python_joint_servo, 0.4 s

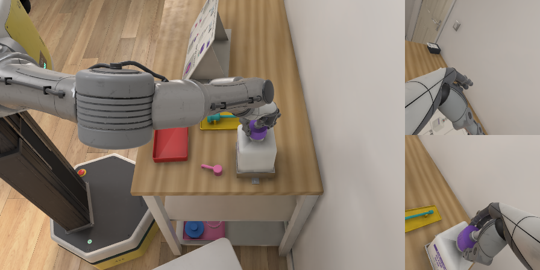R joints 99 73 -122 94 -101 24 -136, 651 -342 197, -1 -2 -100, 99 15 -1, 45, tips 14 20 134, 26 82 135, 6 82 135, -11 47 60. L joints 39 60 -10 128 -132 72 -56, 609 173 449, 51 -79 -34, -78 -59 19, 104, tips 9 10 133, 25 -112 135, 7 -113 135, -11 -113 131. Torso joints 763. Base. Camera 379 -828 927, 13 57 -81, 95 -32 -8
right.servo_j([1.721, 1.275, -2.136, 1.649, -1.767, 0.415, -2.369])
right.gripper.move(0.045)
right.move_thumb(0.014, 0.020, 0.134)
right.move_index(0.026, 0.082, 0.135)
right.move_middle(0.006, 0.082, 0.135)
right.move_ring(-0.011, 0.047, 0.060)
left.servo_j([0.686, 1.049, -0.174, 2.234, -2.303, 1.260, -0.973])
left.gripper.move(0.104)
left.move_thumb(0.009, 0.010, 0.133)
left.move_index(0.025, -0.112, 0.135)
left.move_middle(0.007, -0.113, 0.135)
left.move_ring(-0.011, -0.113, 0.131)
torso.move(0.763)
base.move(0.000, 0.000, 0.000)

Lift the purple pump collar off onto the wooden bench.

right.servo_j([1.686, 1.311, -2.121, 1.618, -1.530, 0.344, -2.719])
right.gripper.move(0.031)
right.move_thumb(0.016, 0.058, 0.122)
right.move_index(0.024, 0.062, 0.131)
right.move_middle(0.006, 0.062, 0.129)
base.move(0.000, 0.000, -0.001)
